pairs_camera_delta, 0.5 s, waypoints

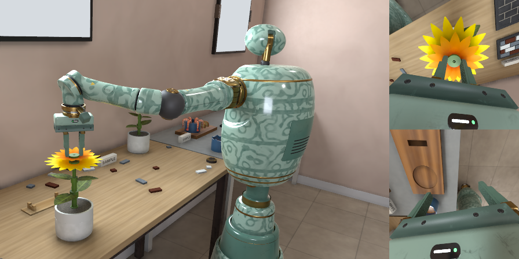R 374 -67 2242, -8 96 28, 96 15 -22, 110. L -375 70 1164, -8 96 28, -90 5 -43, 30. Base. Camera 1508, 9 -96 -28

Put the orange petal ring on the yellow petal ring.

R: position x=+0 y=+0 z=+0 | L: position x=-1 y=+12 z=+3 grip=-3 | base forward=+0 left=+0 turn_left=+0.0
